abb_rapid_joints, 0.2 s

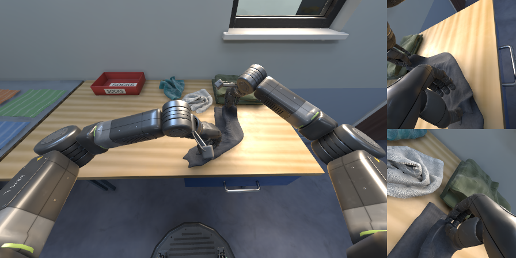R joints 83 35 -64 83 49 -77 43, 660 -196 858, 0 0 -100, 100 -1 0, 0, tips 17 46 120, 22 60 125, 4 57 124, -12 54 122, -28 56 109. L joints 82 20 -73 114 60 -74 31, 421 -71 854, 0 0 -100, -52 85 0, 36, tips 15 -21 124, 21 -73 125, 4 -72 126, -12 -73 122, -27 -75 109. Torso joints 186. Base. Head -2 39. Camera 158 -4 1265, 66 -3 -75, -4 -100 0
T_ROB_R: MoveAbsJ [82.6,35.1,-64.1,83.3,48.9,-76.8,43.2], vmax, fine, tool0;
T_ROB_R: g_MoveTo 0.0;
T_ROB_R: Set_thumb [17.4,46.0,120.4];
T_ROB_R: Set_index [21.8,59.7,125.2];
T_ROB_R: Set_middle [4.4,57.2,123.9];
T_ROB_R: Set_ring [-12.4,53.7,121.8];
T_ROB_R: Set_little [-27.9,56.3,109.3];
T_ROB_L: MoveAbsJ [82.1,20.4,-73.3,114.1,60.3,-73.9,31.2], vmax, fine, tool0;
T_ROB_L: g_MoveTo 36.3;
T_ROB_L: Set_thumb [15.1,-21.3,124.0];
T_ROB_L: Set_index [20.9,-72.9,124.9];
T_ROB_L: Set_middle [3.6,-72.4,125.5];
T_ROB_L: Set_ring [-12.3,-73.2,121.7];
T_ROB_L: Set_little [-27.2,-75.0,108.8];
Set_torso [185.8];
Set_base [0.0,0.0,0.0];
Set_head [-2.0,39.5];

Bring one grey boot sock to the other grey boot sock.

T_ROB_R: Set_thumb [18.2,59.1,114.2];
T_ROB_R: Set_index [20.6,46.1,120.1];
T_ROB_R: Set_middle [4.7,53.7,122.0];
T_ROB_R: Set_ring [-12.4,53.6,121.8];
T_ROB_R: Set_little [-27.8,57.1,109.3];
T_ROB_L: MoveAbsJ [80.7,20.7,-74.3,114.0,58.7,-72.8,30.9], vmax, fine, tool0;
T_ROB_L: g_MoveTo 36.9;
T_ROB_L: Set_thumb [15.3,-21.4,124.0];
T_ROB_L: Set_index [20.8,-73.0,124.8];
T_ROB_L: Set_middle [3.6,-72.6,125.6];
T_ROB_L: Set_ring [-12.6,-73.4,122.0];
T_ROB_L: Set_little [-27.1,-74.9,108.7];
Set_base [0.0,-0.1,0.0];
Set_head [-1.9,39.4];
